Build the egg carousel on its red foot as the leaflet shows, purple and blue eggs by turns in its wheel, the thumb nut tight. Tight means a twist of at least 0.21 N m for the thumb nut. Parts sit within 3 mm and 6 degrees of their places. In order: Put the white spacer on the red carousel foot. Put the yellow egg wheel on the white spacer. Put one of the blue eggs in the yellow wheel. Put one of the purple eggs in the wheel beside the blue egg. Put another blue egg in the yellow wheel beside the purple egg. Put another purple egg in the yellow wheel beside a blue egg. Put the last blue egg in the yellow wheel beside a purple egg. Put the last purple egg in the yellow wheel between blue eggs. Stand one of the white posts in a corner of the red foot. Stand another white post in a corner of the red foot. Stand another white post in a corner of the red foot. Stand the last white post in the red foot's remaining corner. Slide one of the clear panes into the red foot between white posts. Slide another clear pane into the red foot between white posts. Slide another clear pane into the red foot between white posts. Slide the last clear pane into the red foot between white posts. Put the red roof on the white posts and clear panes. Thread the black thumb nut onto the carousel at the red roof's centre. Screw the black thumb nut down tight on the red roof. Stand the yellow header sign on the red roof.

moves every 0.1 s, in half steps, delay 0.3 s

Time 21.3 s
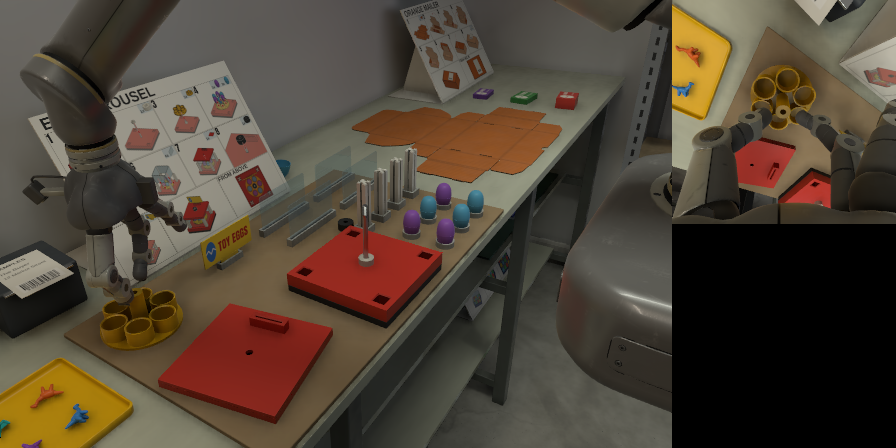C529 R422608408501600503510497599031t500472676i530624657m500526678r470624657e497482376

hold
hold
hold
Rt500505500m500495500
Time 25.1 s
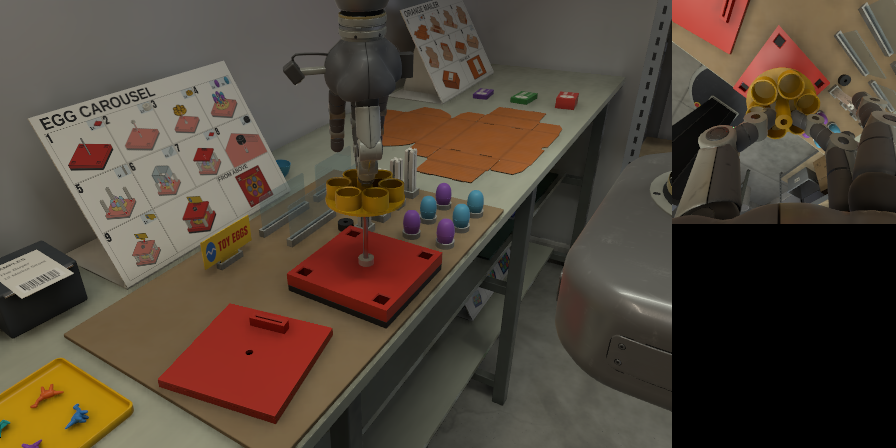C529 R505577431500600503492497600015t500479675i530594676m500517678r470595676e551438375

hold
R500500498502490500500
R500504498504482500500
R500512500
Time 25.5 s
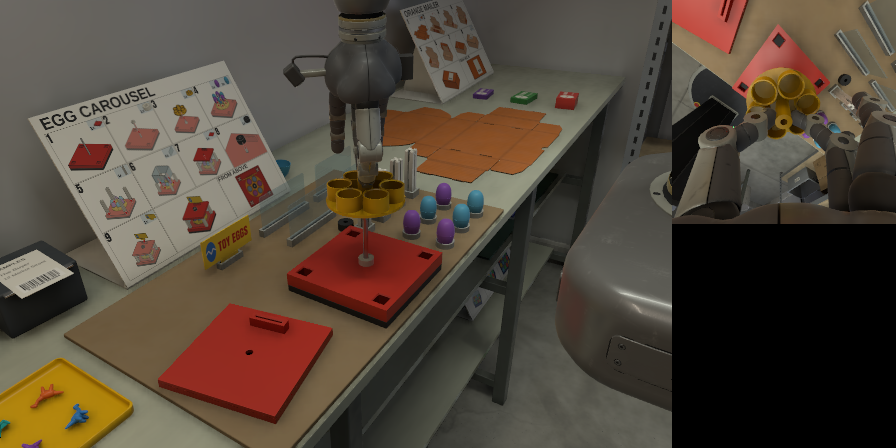C529 R505577431500600504492496600015t500479675i530594676m500517678r470595676e551439376

R500522500500496500500
R500536500
R500548500
R500556500
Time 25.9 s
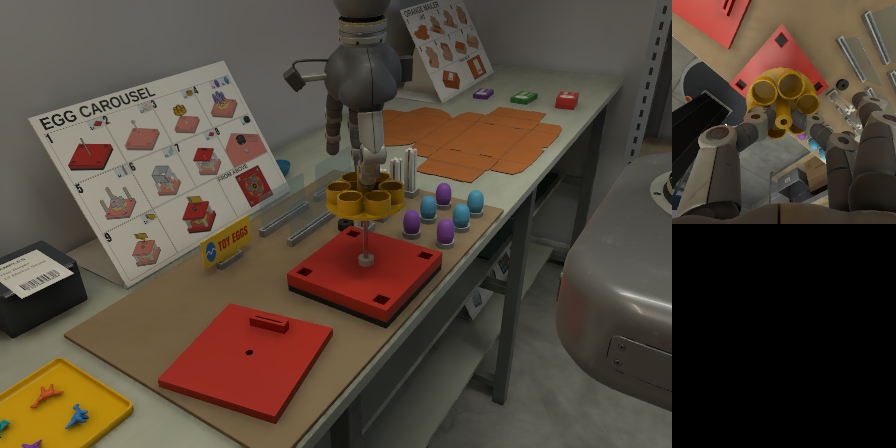C529 R505579431500600505484495599015t500479675i530594676m500517678r470595676e551439376

R500562500
R500560500502500502500
R500554500
R500538498
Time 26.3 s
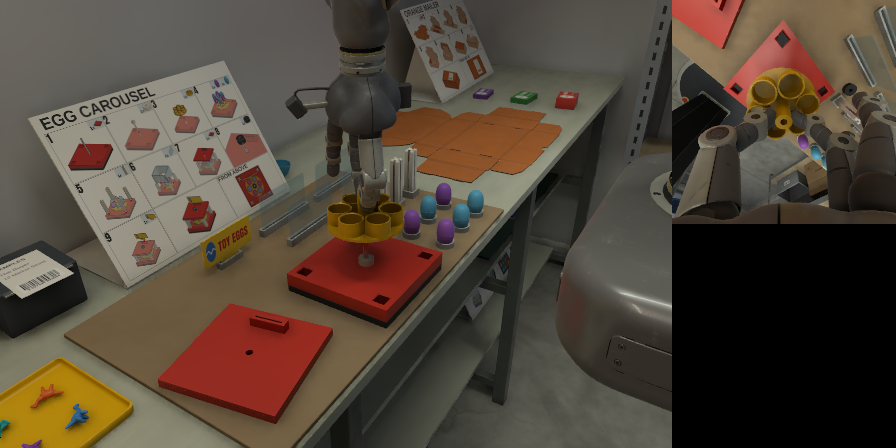C529 R505589431500600505484495599015t500479675i530594676m500517678r470595676e546443381

R500524498
R500512500
hold
hold
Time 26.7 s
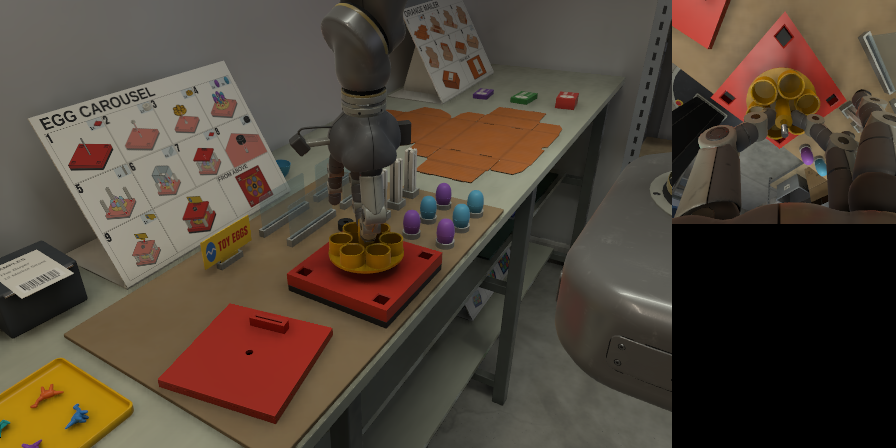C529 R505601431499600505484494598015t500479675i530594676m500517678r470595676e540448387

hold
Rt500507497m500489496
Rt500499500m500499500
Rt500498500m500501500
Rt500498500m500503500
Rt500497500m500503500
Rt500492500i500509496m500509500r500509496
Rt500492500i500517491r500519490
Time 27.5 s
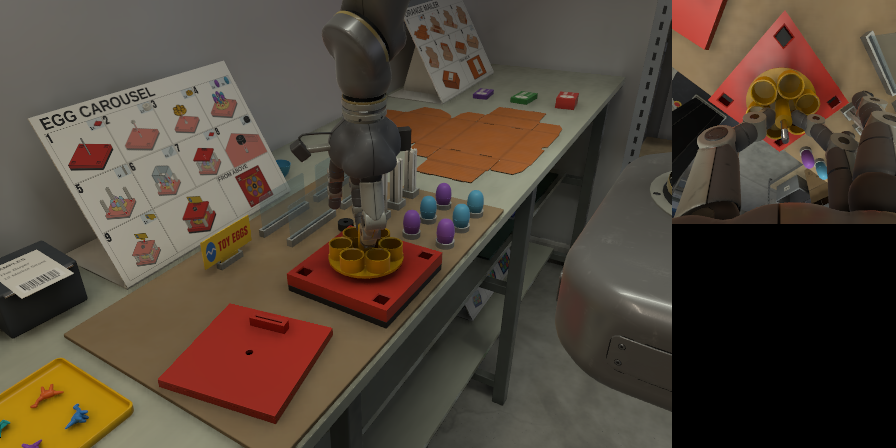C529 R505602431499600506484494598019t500477675i530594676m500519678r470595676e539449388

Rt500495500i500517490r500519489
Ri500516489m500503500r500514490
Ri500514490r500510492
R502484500i500511492r500510492
R502456500i500506495
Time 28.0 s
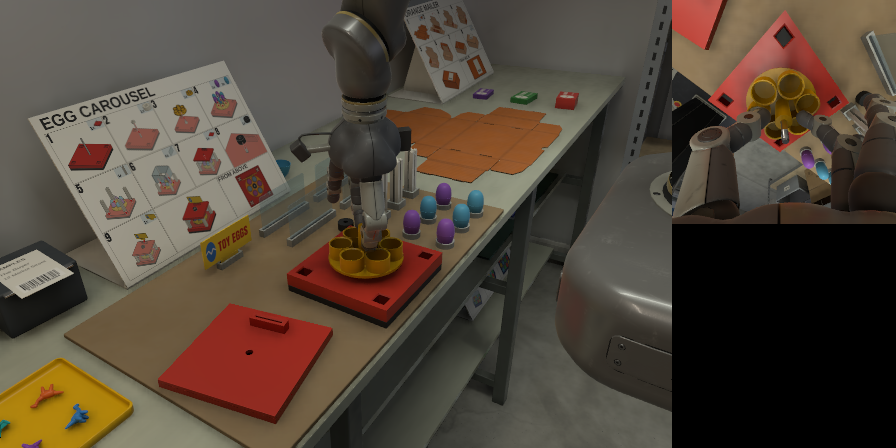C529 R505602431499600506484494598035t500470676i530609669m500527678r470611668e539449388

R513432509
R530418524498500500500i500501499r500501499
R551434543i500504497
R570470558
